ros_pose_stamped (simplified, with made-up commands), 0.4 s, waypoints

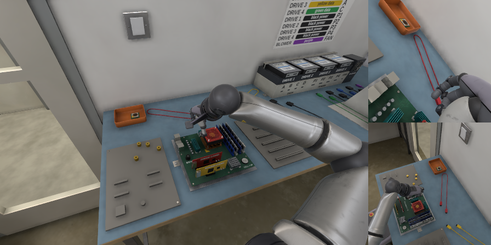R 446 -282 91, 1 0 -100, 99 -17 1, 32, tips 13 8 93, 13 70 94, 5 37 63, -8 34 56. Base. Head -30 42. Camera 122 -45 477, 64 -37 -67, -50 -87 0
pose: {position: {x: 0.4457, y: -0.2818, z: 0.0908}, orientation: {x: 0.764, y: 0.645, z: 0.004, w: 0.002}}
gripper: {position: 0.0323}
thumb: {thumb_x: 0.0128, thumb_y: 0.0082, thumb_z: 0.0933}
index: {index_x: 0.0126, index_y: 0.0697, index_z: 0.0936}
middle: {middle_x: 0.0051, middle_y: 0.0366, middle_z: 0.0626}
ring: {ring_x: -0.0082, ring_y: 0.0339, ring_z: 0.0557}
base: {forward: 0.0000, left: 0.0000, turn_left: 0.000}
head: {pan: -0.525, tilt: 0.732}

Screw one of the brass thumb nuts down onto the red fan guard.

pose: {position: {x: 0.4903, y: -0.1847, z: 0.0825}, orientation: {x: 0.731, y: 0.682, z: 0.002, w: 0.002}}
gripper: {position: 0.0166}
thumb: {thumb_x: 0.0138, thumb_y: 0.0183, thumb_z: 0.0905}
index: {index_x: 0.0139, index_y: 0.0587, index_z: 0.0913}
middle: {middle_x: 0.0050, middle_y: 0.0363, middle_z: 0.0630}
ring: {ring_x: -0.0080, ring_y: 0.0331, ring_z: 0.0563}
base: {forward: -0.0001, left: -0.0001, turn_left: 0.000}
head: {pan: -0.527, tilt: 0.732}
